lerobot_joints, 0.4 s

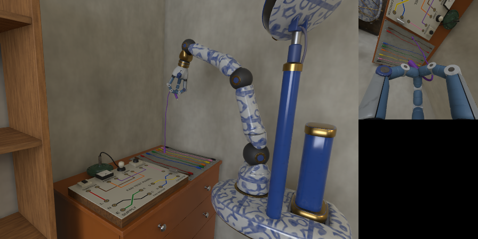R joints -36 11 -44 60 9 94 -5, 512 7 1373, 31 -2 -95, 95 0 31, 1, tips 0 -7 130, 9 3 132, -9 4 132. Torso joints 573. Base. Camera -158 940 1439, 55 -81 -18, -82 -57 4
{"j1.pos": -35.5, "j2.pos": 10.9, "j3.pos": -44.0, "j4.pos": 60.1, "j5.pos": 8.6, "j6.pos": 93.5, "j7.pos": -4.5, "grip.pos": 1, "thumb_x.pos": 0.0, "thumb_y.pos": -7.5, "thumb_z.pos": 130.0, "index_x.pos": 8.8, "index_y.pos": 3.4, "index_z.pos": 132.3, "middle_x.pos": -8.6, "middle_y.pos": 3.7, "middle_z.pos": 132.4, "t1.pos": 572.8, "forward.pos": 0.0, "left.pos": 0.0, "turn_left.pos": 0.0}

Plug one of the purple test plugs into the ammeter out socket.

{"j1.pos": -47.7, "j2.pos": 4.7, "j3.pos": -38.3, "j4.pos": 68.5, "j5.pos": 1.0, "j6.pos": 96.4, "j7.pos": 10.5, "grip.pos": 0, "thumb_x.pos": 0.0, "thumb_y.pos": -5.7, "thumb_z.pos": 129.1, "index_x.pos": 1.0, "index_y.pos": 0.6, "index_z.pos": 126.9, "middle_x.pos": -0.8, "middle_y.pos": 0.8, "middle_z.pos": 127.1, "t1.pos": 572.8, "forward.pos": 0.1, "left.pos": -0.1, "turn_left.pos": 0.0}
